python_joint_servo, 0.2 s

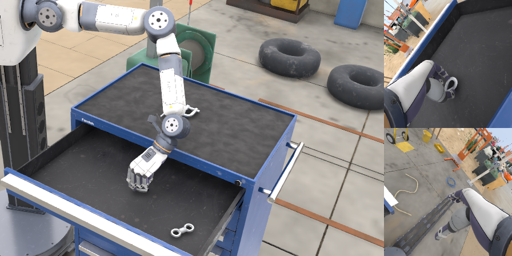R joints 109 15 -86 115 74 -96 98, 450 38 1198, 0 0 -100, 100 0 0, 96, tips 15 -12 123, 21 106 124, 4 106 125, -13 107 122, -28 104 102. L joints 11 96 -58 80 -18 43 72, 347 580 875, 0 0 -100, -69 73 0, 17, tips 15 -24 124, 16 -69 125, 6 -44 72, -10 -40 64, -21 -40 57. Torso joints 775. Base. Camera 1444 745 1835, -84 -2 -55, -10 99 12
right.servo_j([1.911, 0.268, -1.509, 2.008, 1.294, -1.675, 1.717])
right.gripper.move(0.096)
right.move_thumb(0.015, -0.012, 0.123)
right.move_index(0.021, 0.106, 0.124)
right.move_middle(0.004, 0.106, 0.125)
right.move_ring(-0.013, 0.107, 0.122)
right.move_little(-0.028, 0.104, 0.102)
left.servo_j([0.186, 1.667, -1.016, 1.397, -0.312, 0.756, 1.264])
left.gripper.move(0.017)
left.move_thumb(0.015, -0.024, 0.124)
left.move_index(0.016, -0.069, 0.125)
left.move_middle(0.006, -0.044, 0.072)
left.move_ring(-0.010, -0.040, 0.064)
left.move_little(-0.021, -0.040, 0.057)
torso.move(0.775)
base.move(0.000, 0.000, 0.000)

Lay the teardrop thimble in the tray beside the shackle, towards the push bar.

right.servo_j([1.911, 0.270, -1.509, 2.011, 1.294, -1.675, 1.718])
left.servo_j([0.200, 1.764, -0.997, 1.441, -0.312, 0.850, 1.251])
left.gripper.move(0.002)
left.move_thumb(0.017, -0.044, 0.118)
left.move_index(0.018, -0.050, 0.119)
left.move_middle(0.006, -0.044, 0.069)
left.move_ring(-0.010, -0.040, 0.061)
left.move_little(-0.021, -0.040, 0.056)
